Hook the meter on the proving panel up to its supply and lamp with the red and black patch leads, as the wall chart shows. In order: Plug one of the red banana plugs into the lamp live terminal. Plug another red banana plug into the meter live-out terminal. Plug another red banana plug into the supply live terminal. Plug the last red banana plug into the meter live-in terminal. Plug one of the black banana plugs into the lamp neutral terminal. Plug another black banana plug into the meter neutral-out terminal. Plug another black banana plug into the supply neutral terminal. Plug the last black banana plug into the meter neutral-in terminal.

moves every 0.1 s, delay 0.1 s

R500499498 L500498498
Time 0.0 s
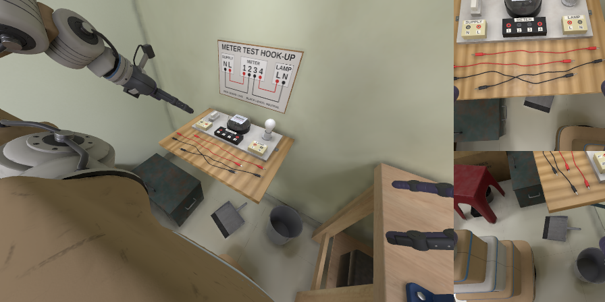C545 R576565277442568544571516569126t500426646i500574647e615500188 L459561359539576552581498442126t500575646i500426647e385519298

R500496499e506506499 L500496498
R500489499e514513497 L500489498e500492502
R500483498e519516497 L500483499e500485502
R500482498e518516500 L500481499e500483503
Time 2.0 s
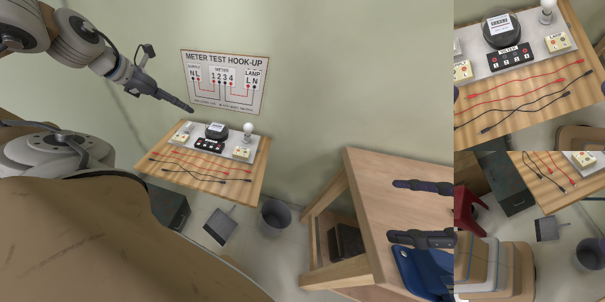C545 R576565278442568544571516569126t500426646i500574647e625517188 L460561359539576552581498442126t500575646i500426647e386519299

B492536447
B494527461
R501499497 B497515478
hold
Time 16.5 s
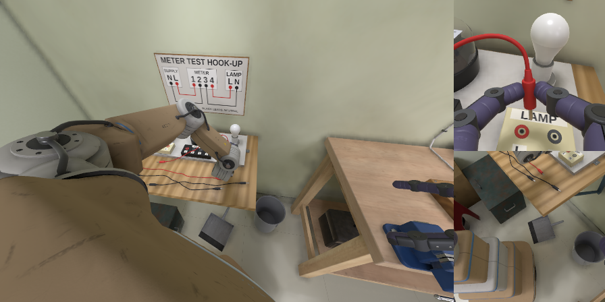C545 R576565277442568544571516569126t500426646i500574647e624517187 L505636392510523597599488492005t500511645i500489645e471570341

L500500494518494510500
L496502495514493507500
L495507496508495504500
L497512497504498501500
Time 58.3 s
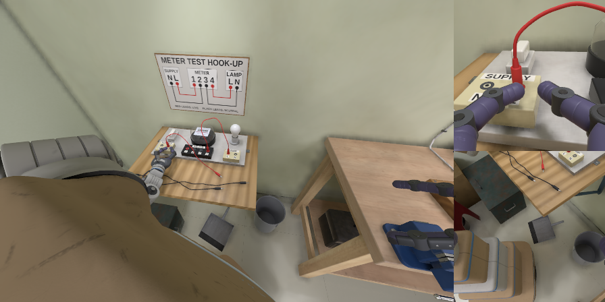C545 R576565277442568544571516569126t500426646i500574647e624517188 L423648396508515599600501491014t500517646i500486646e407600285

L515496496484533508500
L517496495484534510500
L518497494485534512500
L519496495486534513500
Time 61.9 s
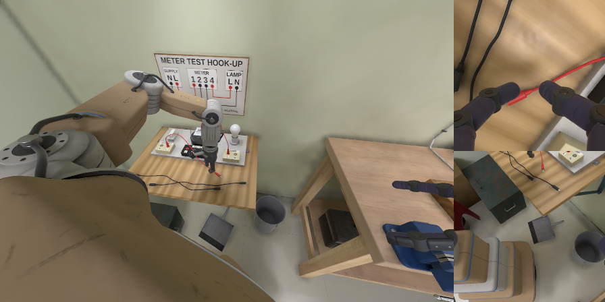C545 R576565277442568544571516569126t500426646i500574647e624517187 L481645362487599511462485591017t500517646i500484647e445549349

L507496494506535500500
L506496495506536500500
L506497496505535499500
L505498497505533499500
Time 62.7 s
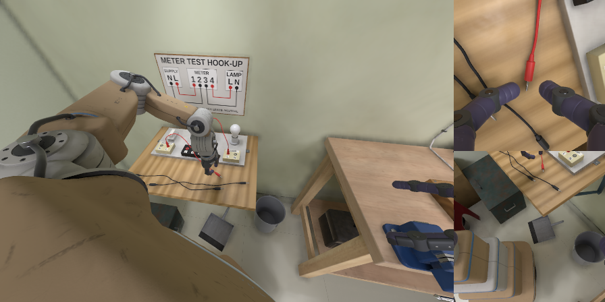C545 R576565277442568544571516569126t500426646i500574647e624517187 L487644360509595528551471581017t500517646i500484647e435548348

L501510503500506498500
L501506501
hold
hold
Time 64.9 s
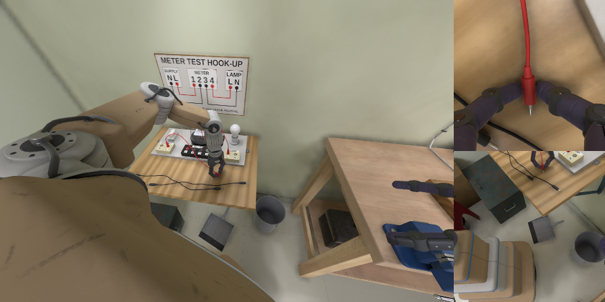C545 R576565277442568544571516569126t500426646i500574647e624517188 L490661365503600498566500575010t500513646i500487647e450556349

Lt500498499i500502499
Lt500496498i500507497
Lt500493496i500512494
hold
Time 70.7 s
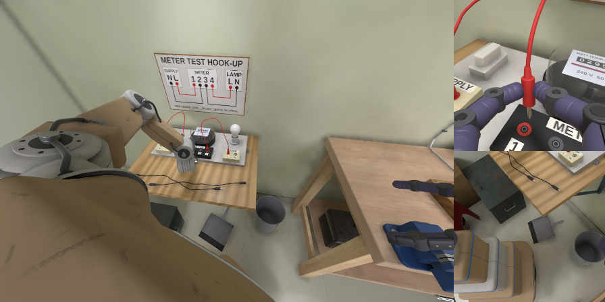C545 R576565277442568544571516569126t500426646i500574647e624517187 L447636401475524594596493527005t500510645i500488646e434561345

L499501496515503510500
L500507496510502506500
L500512497505501503500
L500508499
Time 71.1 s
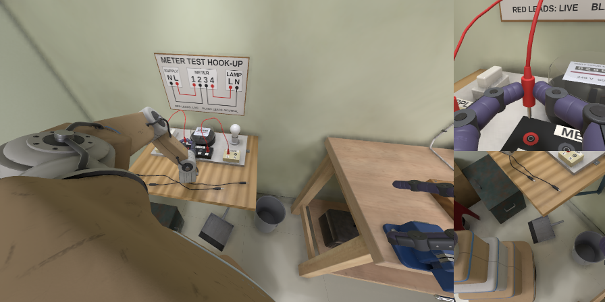C545 R576565277442568544571516569126t500426646i500574647e624517187 L447638400476504597597500524005t500510645i500488646e441572343

L500503499
hold
hold
hold
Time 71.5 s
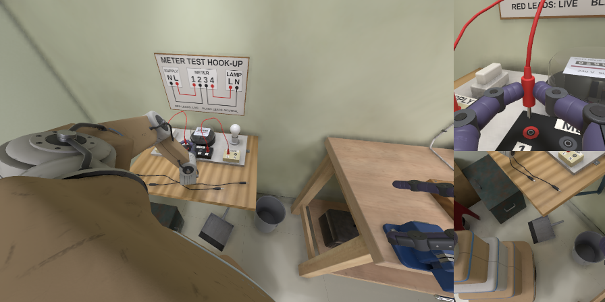C545 R576565277442568544571516569126t500426646i500574647e624517188 L447640400477503597597500523005t500510645i500488646e443575342

L499504499500500499500
L499510499
L500511499
L500509499
L500507498
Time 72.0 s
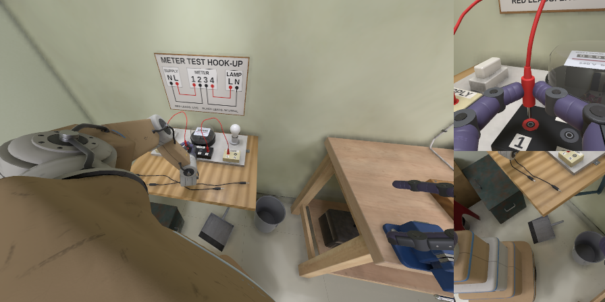C545 R576565277442568544571516569126t500426646i500574647e624517188 L447644400477503597597500523005t500510645i500488646e445577341

L500505498
L500502499
hold
hold
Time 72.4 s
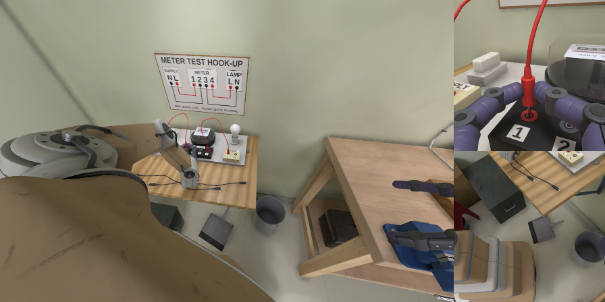C545 R576565277442568544571516569126t500426646i500574647e624517188 L447646400477503597597500523005t500510645i500488646e446580340

hold
hold
hold
L500501498
L500504498
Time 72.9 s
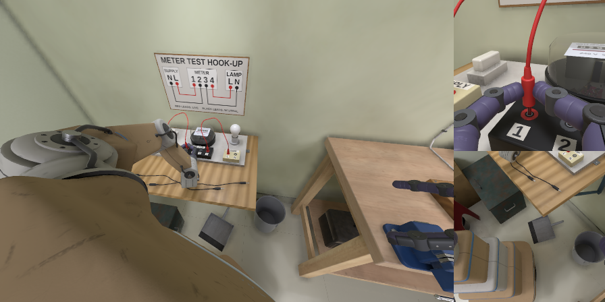C545 R576565277442568544571516569126t500426646i500574647e624517187 L447647400477504597597500523005t500510645i500488646e446580339

L500506498
L500507499
L500507499
L499506498
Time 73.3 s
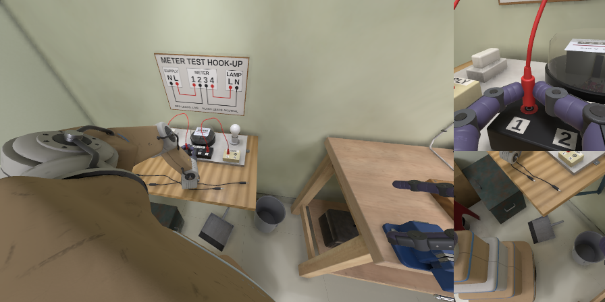C545 R576565277442568544571516569126t500426646i500574647e624517188 L447649401476503597597500524005t500510645i500488646e448583338

L500506498
L500507498
hold
hold
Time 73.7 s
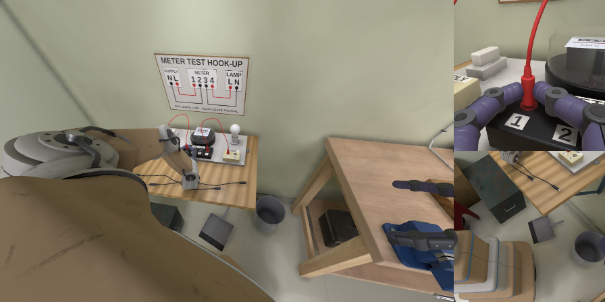C545 R576565277442568544571516569126t500426646i500574647e624517188 L446650401476502597597500524005t500510645i500488646e448584338

hold
hold
L500500498
L500498498
L500497498
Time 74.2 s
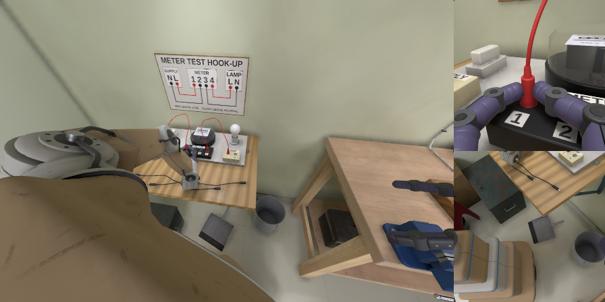C545 R576565277442568544571516569126t500426646i500574647e624517188 L447650401476503597597500524005t500510645i500488646e448583338

L500497498
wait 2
Lt500487494i500520491
L500498498t500499500i500501500
L500499498t500502500i500498500
Lt500504500i500496500
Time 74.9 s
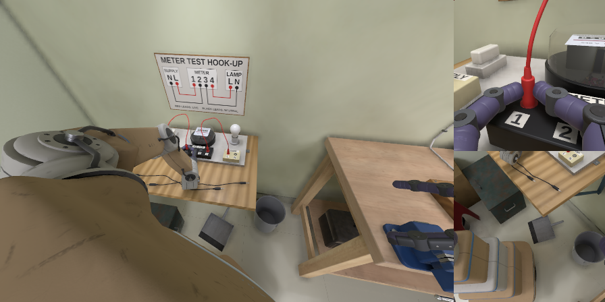C545 R576565277442568544571516569126t500426646i500574647e624517187 L447650400477504597597500523008t500512646i500487647e448583337

L500499498t500506499i500495499
L500498496t500506500i500495500
L501498493i500497500
L502497489
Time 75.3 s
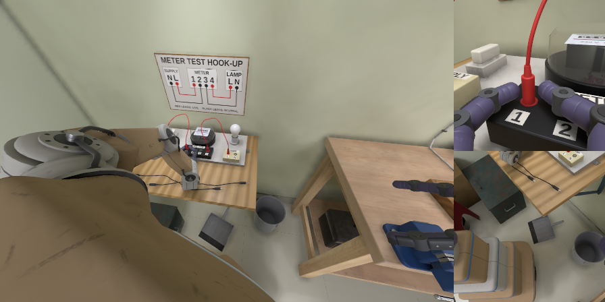C545 R576565277442568544571516569126t500426646i500574647e624517188 L447650399477503597597500523019t500518646i500482646e448583338

L503496485
L503494484
L502495488
hold
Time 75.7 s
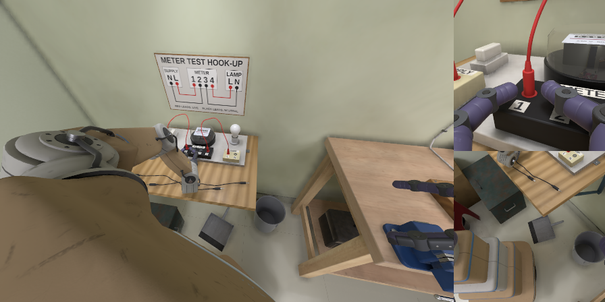C545 R576565277442568544571516569126t500426646i500574647e624517188 L448649395477504597597500524021t500519646i500482646e446583338

hold
hold
hold
L507498492496498496500i500501500
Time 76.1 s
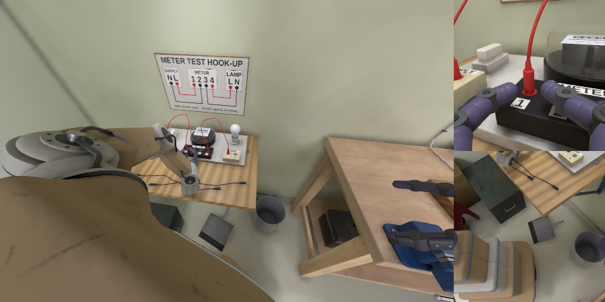C545 R576565277442568544571516569126t500426646i500574647e624517188 L448649393477504597597500523021t500519646i500482646e445583338

L516496485492496491500t500495499i500507498
L528494480487495486500t500499500i500501500
L537495476484495481500t500494498i500508497
L543496473481494478500t500501501i500498501
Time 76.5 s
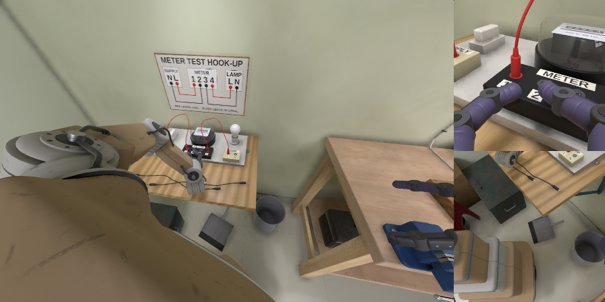C545 R576565277442568544571516569126t500426646i500574647e624517188 L456648387473520594595489530015t500517645i500485646e441580339

L545497471480492477500i500498501
L543497473480492478500
L540498473481492478500t500501500
L539499472482491477500e491532470
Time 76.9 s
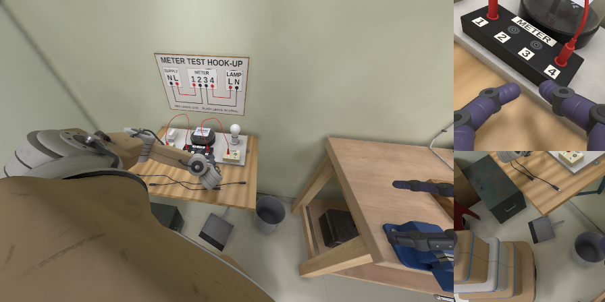C545 R576565277442568544571516569126t500426646i500574647e624517188 L476649375475557578582470548017t500517646i500484646e430586331

L540500470481489476500e501538463
L541499470481487475500e512542457
L541498468481485474500e523542452
L541496468483484474500e532535455
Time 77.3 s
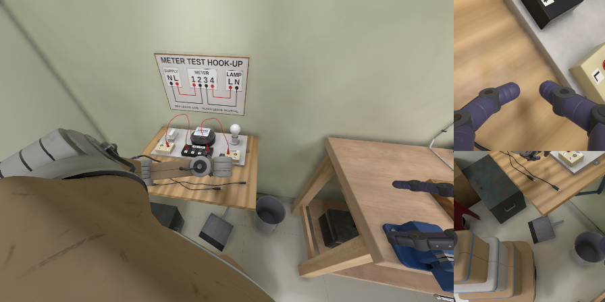C545 R576565277442568544571516569126t500426646i500574647e624517188 L491649364486580558562462568017t500517646i500484646e431599319

L542495468484482475500
L542492471484481477500
L539489476485481480500
L534487481486482483500
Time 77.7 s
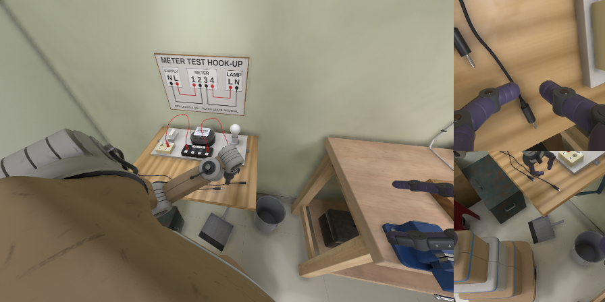C545 R576565277442568544571516569126t500426646i500574647e624517188 L509648351504594535529465589017t500517646i500484646e446611302

L528488487489484486500
L518498495493489491500
L509508501497494495500
L503509502499498497500
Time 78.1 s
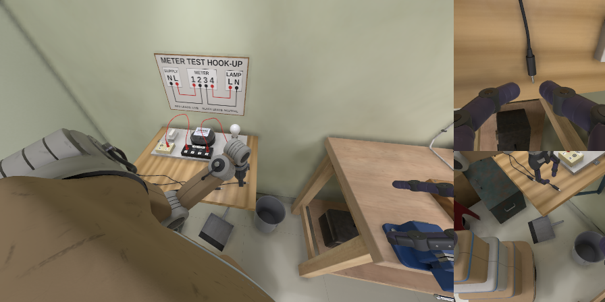C545 R576565277442568544571516569126t500426646i500574647e624517188 L519646347515596523504476597017t500517646i500484646e460613295

hold
hold
hold
hold
hold
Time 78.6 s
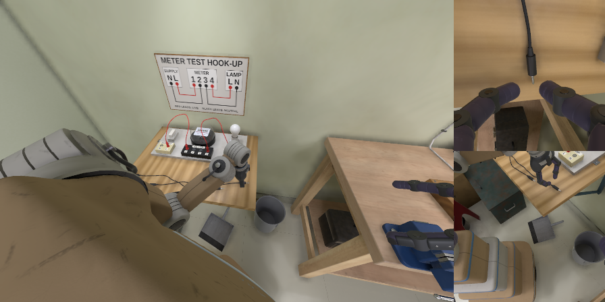C545 R576565277442568544571516569126t500426646i500574647e624517188 L520647347516596523504476597017t500517646i500484646e460613294

L498499500
hold
L498499500
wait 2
L501507506493497504500
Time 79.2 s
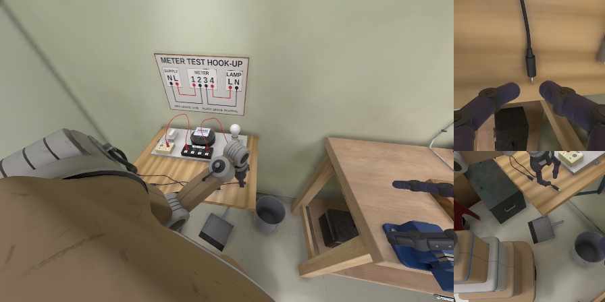C545 R576565277442568544571516569126t500426646i500574647e624517188 L519648348516596523504476597017t500517646i500484646e460613294

L503515512486495507500
L505519513484495508500
L504518509487497507500
L501516505492498504500
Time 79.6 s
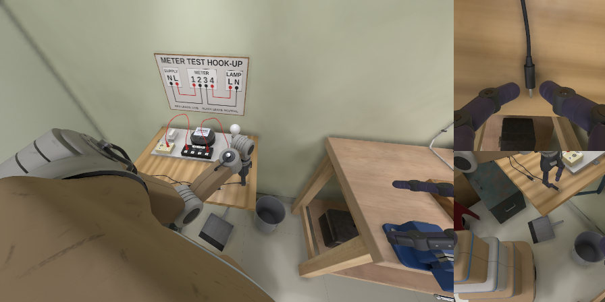C545 R576565277442568544571516569126t500426646i500574647e623517188 L521654351506600506500494600017t500517646i500484646e469610298

L500514502496499502500
L499512501
L499509500500500500500
hold
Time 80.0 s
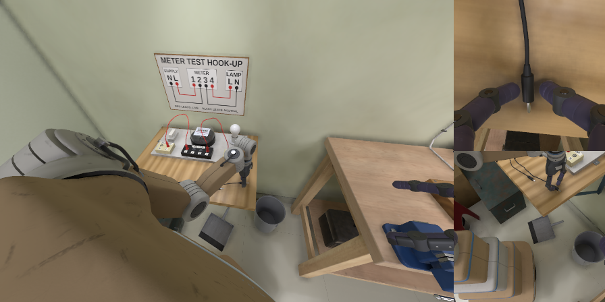C545 R576565277442568544571516569126t500426646i500574647e624517188 L521661352503600500498500600017t500517646i500484646e474608301

L499501499
hold
hold
Lt500495500i500504500
hold
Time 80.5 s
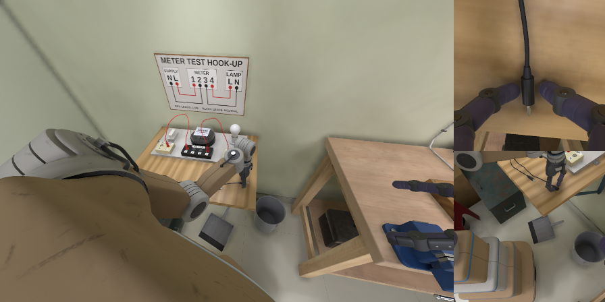C545 R576565277442568544571516569126t500426646i500574647e624517188 L521661352503600501498499600016t500517646i500484646e474608301

Lt500495500i500504500
Lt500495500i500504500
Lt500498500i500500501
Lt500497498i500505498
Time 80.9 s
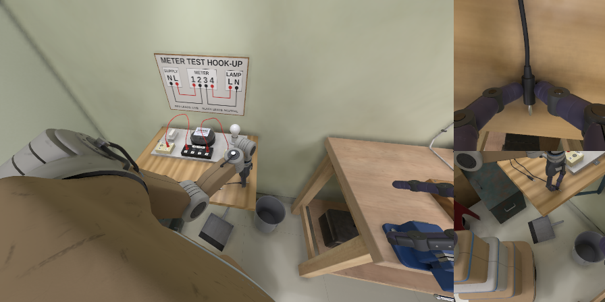C545 R576565277442568544571516569126t500426646i500574647e624517188 L521661352504600501498499600009t500512646i500487647e474608301

Lt500495497i500510496
Lt500493497i500511495
Li500511496
hold
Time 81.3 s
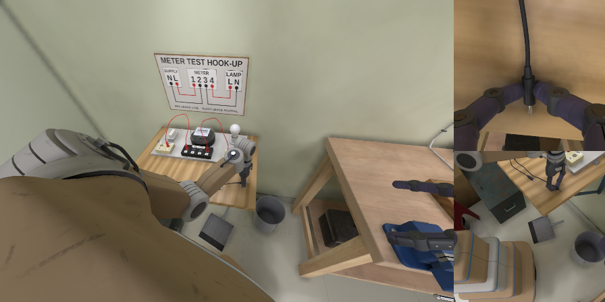C545 R576565277442568544571516569126t500426646i500574647e624517188 L521661352503600501498499600007t500511645i500488646e474608301

hold
L497488500
L495476501502501500500
L490467505505504500500
L485466510508506500500
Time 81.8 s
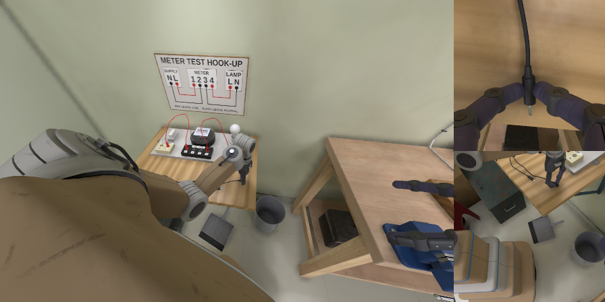C545 R576565277442568544571516569126t500426646i500574647e624517188 L520655353504600503499497600007t500512646i500488646e473608301

L481469522511507500500
L480475533512508500500
L484486539511507500500
L490494539509506500500
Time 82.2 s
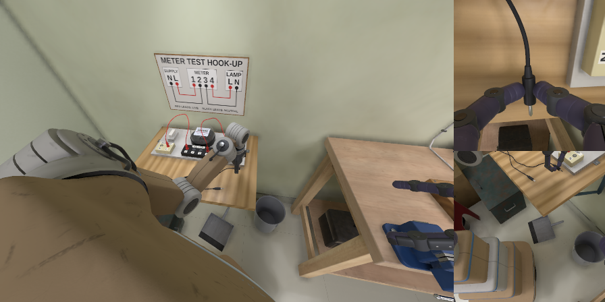C545 R576565277442568544571516569126t500426646i500574647e624517188 L513644366505598519511480597007t500512646i500488646e467608306

L496501535507505499500
L498505530505503499500
L500508524
L500509516502501500500
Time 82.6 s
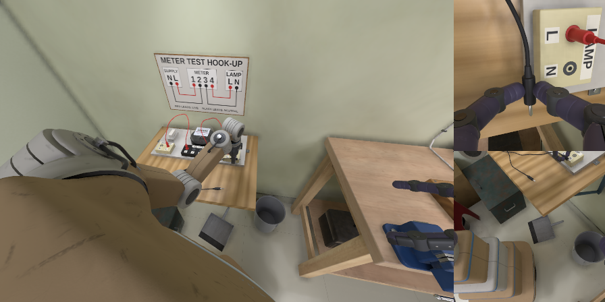C545 R576565277442568544571516569126t500426646i500574647e624517188 L511645377506597525515474595007t500512646i500488646e467606310

L501506509
hold
hold
hold
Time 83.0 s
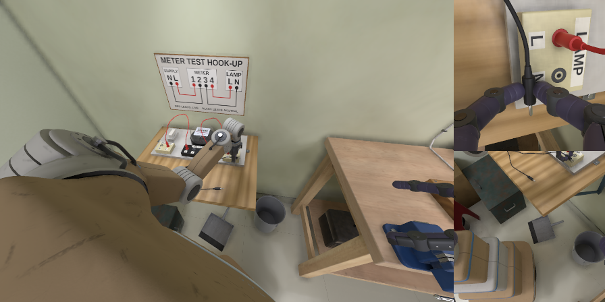C545 R576565277442568544571516569126t500426646i500574647e624517187 L512648381507596526516473595007t500512646i500488646e468604312

hold
hold
L498500500501500499500
L497502502
L498505501500500499500
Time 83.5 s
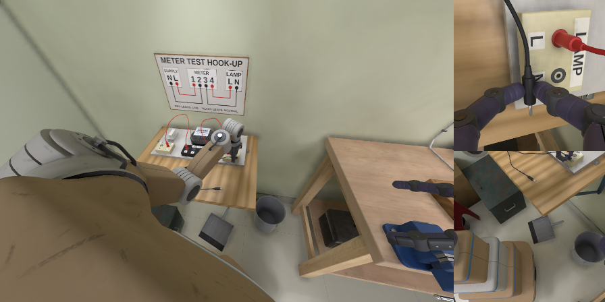C545 R576565277442568544571516569126t500426646i500574647e624517188 L512648381507596527516472595007t500512646i500488646e467605311

L499506500500500499500
L499508499
L499510499
L499509499
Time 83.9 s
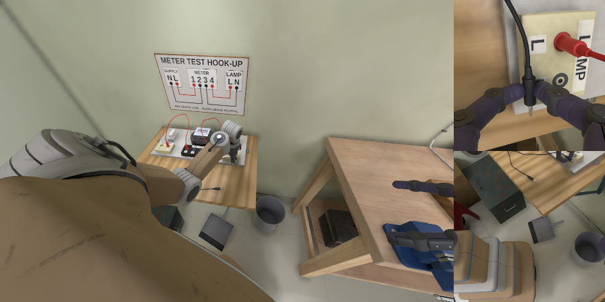C545 R576565277442568544571516569126t500426646i500574647e624517188 L512651382508596528515471595007t500513646i500489645e467605311

hold
Li500507497
hold
L498503498t500489496i500511496
L498493498t500481491i500522489
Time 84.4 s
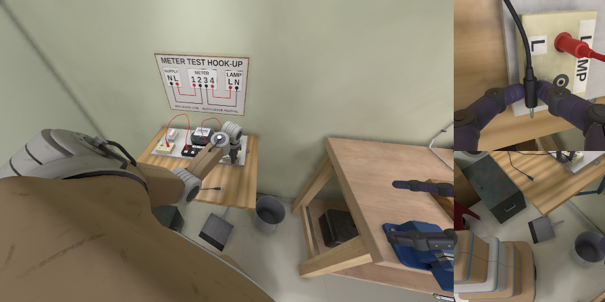C545 R576565277442568544571516569126t500426646i500574647e624517188 L512651383508596528515471594007t500513646i500489645e467605312

L498481498499501502500t500473486i500532481
L499475499502505508500i500534479
L498479499506510515500t500475486
L498488500509514520500
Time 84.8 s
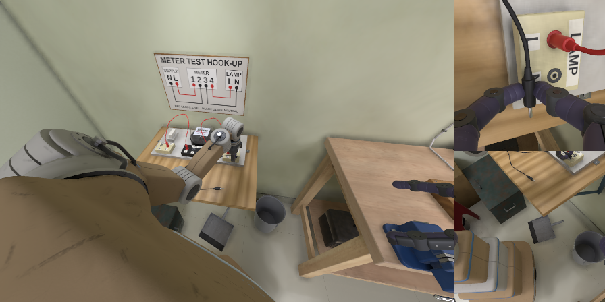C545 R576565277442568544571516569126t500426646i500574647e624517187 L512646382505596528520472594005t500511645i500489645e467604313

L498494501512516522500
L498498502515516523500
L499498503516516523500
L501497503517516522500
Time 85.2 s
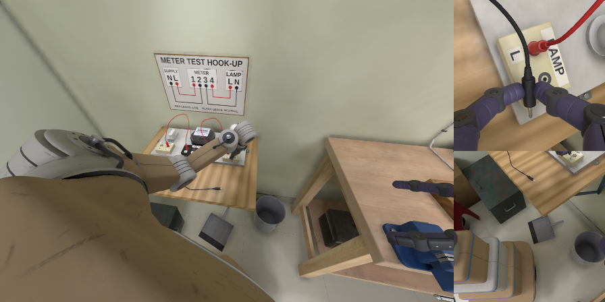C545 R576565277442568544571516569126t500426646i500574647e624517188 L511643383484588545548467581005t500511645i500489645e462600321

L502496503518516521500
L503495504519516520500
L503493505519515520500
L503492505520516520500
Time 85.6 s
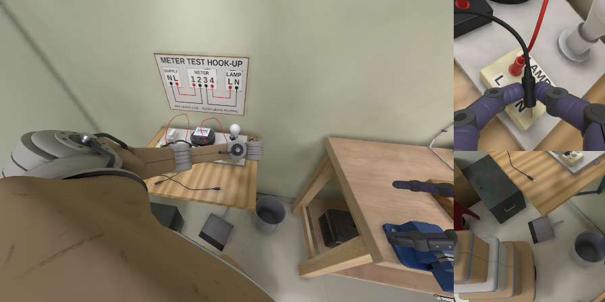C545 R576565277442568544571516569126t500426646i500574647e624517188 L511641385473566570574467559005t500511645i500489645e461592330

L504491504520516519500
L503491503519516519500
L502492503518517519500
L501495502516517518500
